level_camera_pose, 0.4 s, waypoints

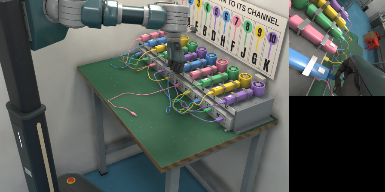R 137 778 1379, -20 98 9, 32 15 -94, 0, tips 14 41 107, 19 54 109, 7 45 63, -10 43 56, -22 42 50. Base. Camera 892, 0 55 83, 100 0 0
R534695595480598509532515406000t500500500i500500500m500500500r500500500l500500500 B500500500

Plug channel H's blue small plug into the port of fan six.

R535694595481598510528515405000t507521485i505480485l501499501
